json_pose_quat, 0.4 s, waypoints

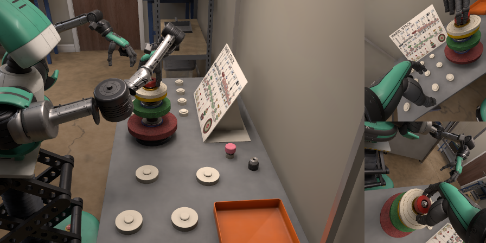R 503 83 1031, 1 1 -100, -61 79 0, 57, tips 15 11 125, 24 83 126, 6 82 126, -10 41 66, -21 39 59. L 408 354 998, -4 -16 -99, -97 26 0, 80, tips 15 1 124, 24 -94 125, 6 -95 125, -10 -40 66, -22 -39 59. Base. Camera 371 -1066 1574, 18 83 -53, 98 -21 0
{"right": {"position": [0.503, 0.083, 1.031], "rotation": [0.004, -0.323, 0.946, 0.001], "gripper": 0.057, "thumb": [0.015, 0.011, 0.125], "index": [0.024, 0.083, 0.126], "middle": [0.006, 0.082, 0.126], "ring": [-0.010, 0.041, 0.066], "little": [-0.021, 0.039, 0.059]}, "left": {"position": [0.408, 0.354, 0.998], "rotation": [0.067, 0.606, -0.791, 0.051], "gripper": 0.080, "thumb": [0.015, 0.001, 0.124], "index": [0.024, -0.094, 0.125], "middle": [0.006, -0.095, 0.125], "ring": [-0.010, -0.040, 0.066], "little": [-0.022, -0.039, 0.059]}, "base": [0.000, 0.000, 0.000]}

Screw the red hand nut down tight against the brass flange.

{"right": {"position": [0.501, 0.084, 1.030], "rotation": [0.000, -0.489, 0.872, 0.001], "gripper": 0.033, "thumb": [0.016, 0.023, 0.123], "index": [0.023, 0.076, 0.125], "middle": [0.006, 0.073, 0.124], "ring": [-0.010, 0.040, 0.064]}, "left": {"position": [0.407, 0.354, 0.998], "rotation": [0.065, 0.607, -0.791, 0.053], "ring": [-0.010, -0.040, 0.065], "little": [-0.021, -0.040, 0.060]}, "base": [0.000, -0.001, 0.000]}
